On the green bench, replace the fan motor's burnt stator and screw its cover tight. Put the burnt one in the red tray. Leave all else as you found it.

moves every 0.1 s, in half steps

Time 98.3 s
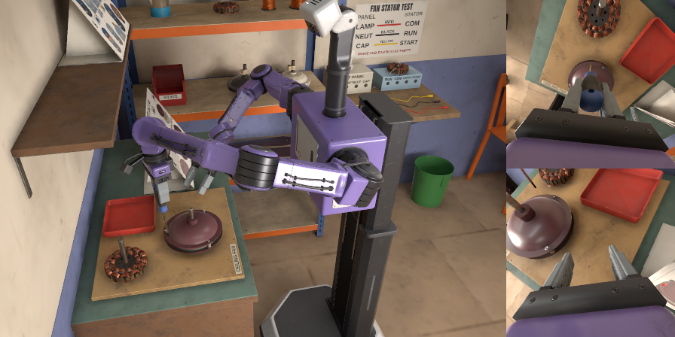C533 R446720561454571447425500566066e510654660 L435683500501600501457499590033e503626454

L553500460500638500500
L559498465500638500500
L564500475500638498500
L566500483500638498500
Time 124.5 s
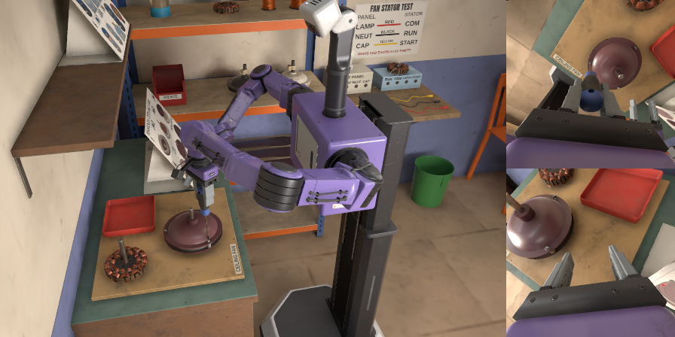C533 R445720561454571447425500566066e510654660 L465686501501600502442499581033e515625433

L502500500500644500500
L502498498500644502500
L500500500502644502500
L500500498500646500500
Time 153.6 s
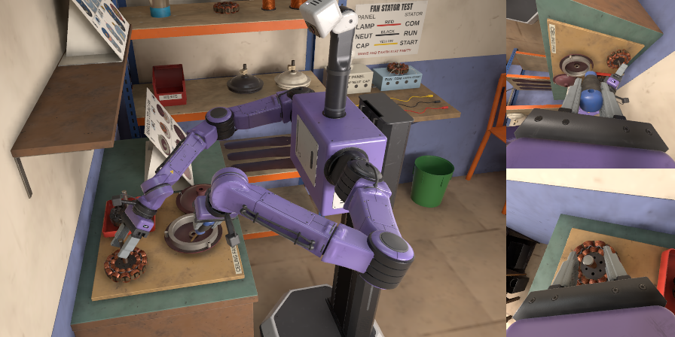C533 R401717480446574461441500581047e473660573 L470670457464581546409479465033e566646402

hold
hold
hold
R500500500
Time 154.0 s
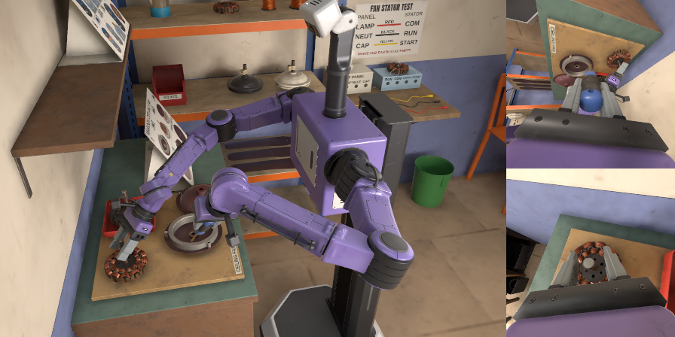C533 R400718479445574460441500581047e473661572 L470670457464581546409479465033e566646402

R500500500500500500460
R500500500500500500460
R500500500500500500460
R500498500500500500481
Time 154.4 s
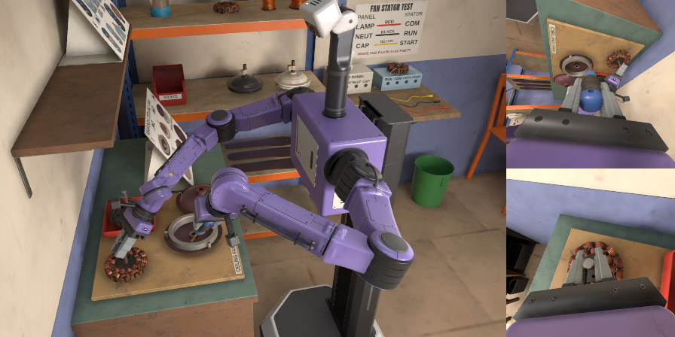C533 R400718479445574460441500581019e473661572 L470670457464581546409479465033e566646402

hold
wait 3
R500488500
R500476500
R500458500
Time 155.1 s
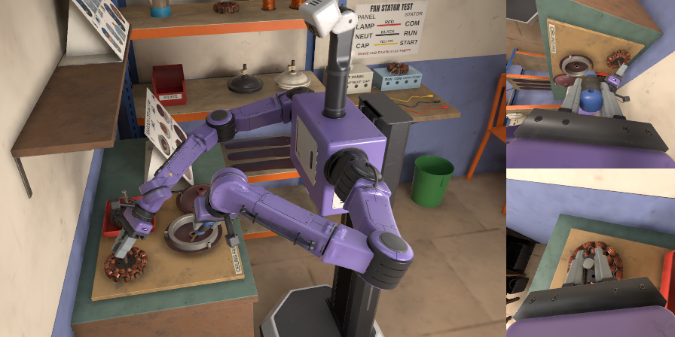C533 R400718479446574461441500581019e473661572 L470670457464581546409479465033e566646402

R502442500
R508422505
R511418507
R528426522e486460547
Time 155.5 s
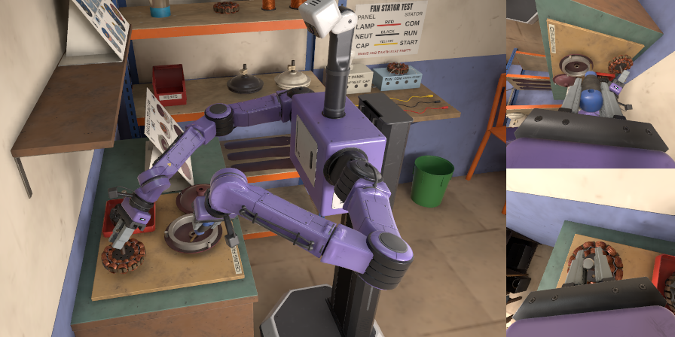C533 R400709479446574461441500581019e472655574 L470670457464581546409479465033e566646402

R551450538e482468573
R572470556
R583484565
R589492569
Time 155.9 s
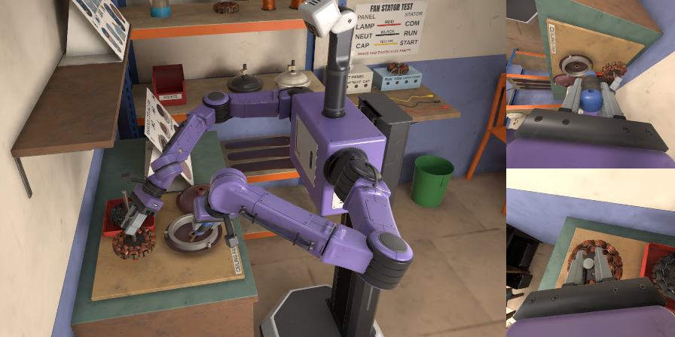C533 R411701487445574460441500581019e469650588 L470670457464581546409479465033e566646402

R591498570
R589498567
R589498567
R589496567
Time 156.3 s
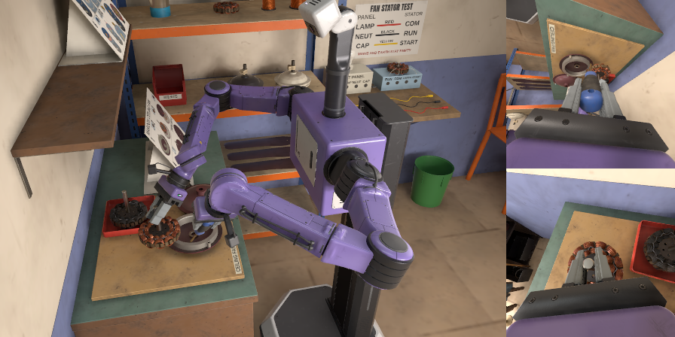C533 R426702499445574460441500581019e469647603 L470670457464581546409479465033e566646402

R589496567
R587498567
R583502563
R566514550
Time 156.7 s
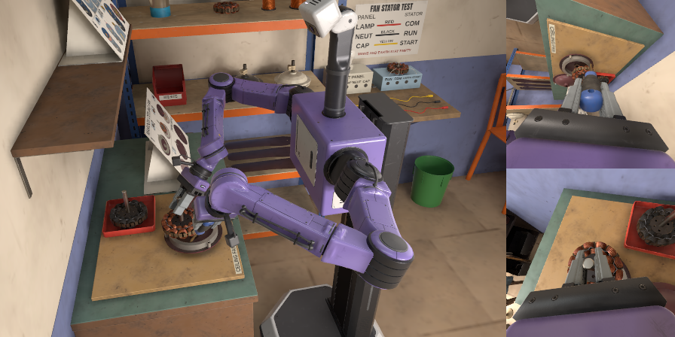C533 R441703510445574460441500581019e472645614 L470670457464581546409479465033e566646402

R544524532
R521522516
hold
hold
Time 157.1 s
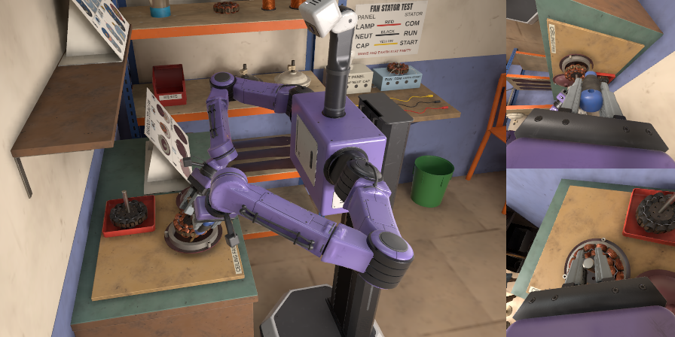C533 R447707514445574460441500581019e472646618 L470670457464581546409479465033e566646402

hold
hold
hold
hold
R506492500
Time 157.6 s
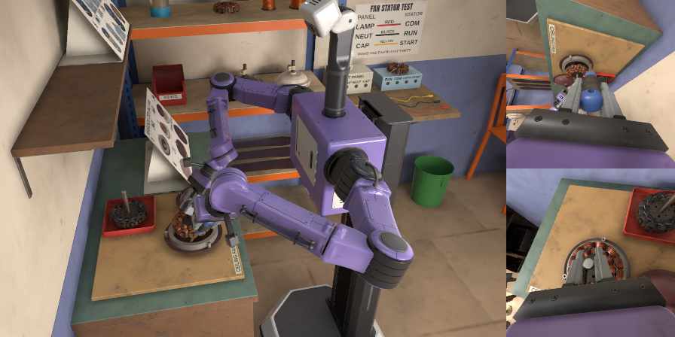C533 R447707514446574461441500581019e472646618 L470670457464581546409479465033e566646402

hold
R506492500
hold
hold
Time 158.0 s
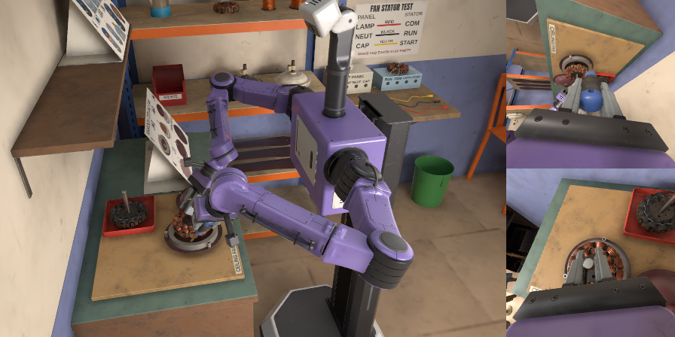C533 R447707514446574461441500581019e472646617 L470670457464581546409479465033e566646402

R502510502
R502524502498500500500
R504534502
R502528502498500502500
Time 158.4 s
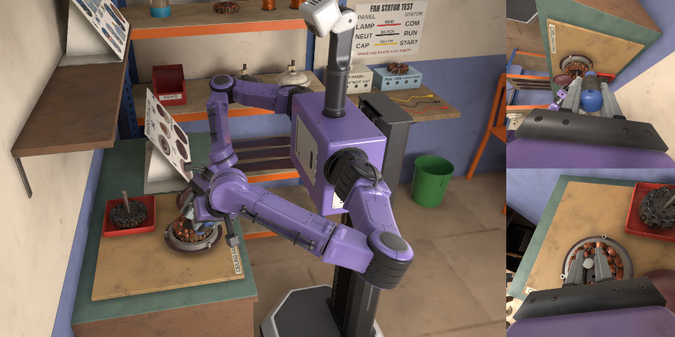C533 R447711514446574460441501581019e472648617 L470670457464581546409479465033e566646402

R504524502
R504520502
R504518500
R504518500
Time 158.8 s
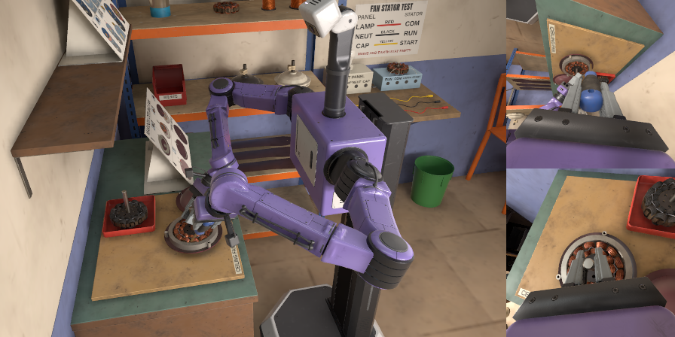C533 R447717514445573460441501581019e472651617 L470670457464581546409479465033e566646402

hold
R504502502
hold
hold
R502494500500500500500
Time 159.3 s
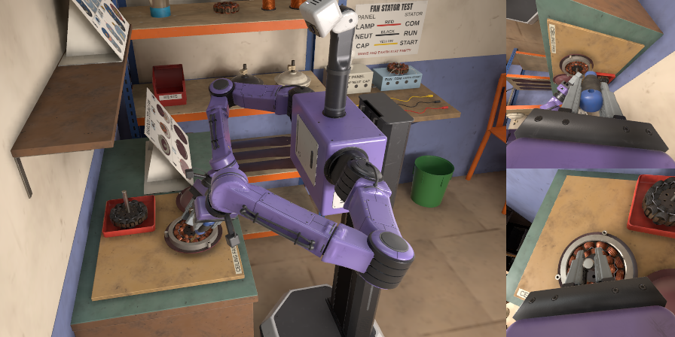C533 R447717514445573460441501581019e472652616 L470670457464581546409479465033e566646402

hold
hold
L502498500
R504494502500500500500
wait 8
